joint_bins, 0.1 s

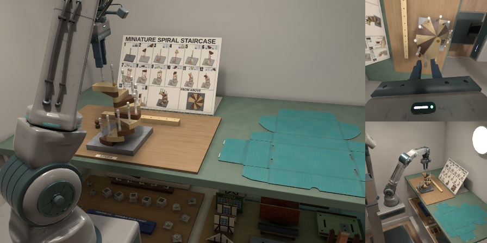R joints 30 24 58 88 -20 80 -68, 535 108 261, -1 1 -100, -99 -13 0, 23. Torso joints 471. Camera -319 -363 511, 87 22 -44, 23 -97 -3

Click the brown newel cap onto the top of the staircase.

128 128 128 126 128 130 128 54 128
